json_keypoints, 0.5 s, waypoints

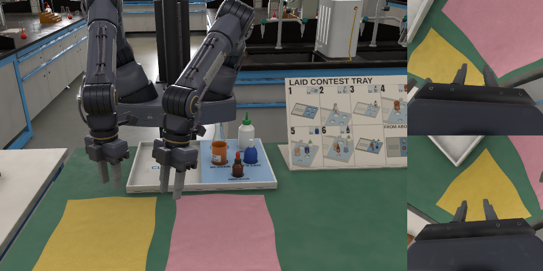R 574 -141 900, 0 0 -100, 61 79 0, 38. L 634 16 903, 15 -15 -98, 71 70 0, 38. Base. Camera 1432 87 1404, -91 1 -41, 2 100 -2
{"right": {"points": [574.0, -141.4, 1020.3, 556.2, -163.8, 900.3, 591.2, -118.1, 900.4]}, "left": {"points": [616.5, 34.2, 1020.1, 654.7, 36.1, 902.8, 613.8, -4.4, 902.9]}, "base": [0.0, 0.0, 0.000]}

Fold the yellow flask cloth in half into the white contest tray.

{"right": {"points": [572.8, -138.5, 1021.5, 555.0, -161.2, 901.6, 590.0, -115.5, 901.5]}, "left": {"points": [615.2, 36.7, 1020.9, 653.5, 38.5, 903.6, 612.6, -2.0, 903.8]}, "base": [7.2, -25.6, 0.000]}
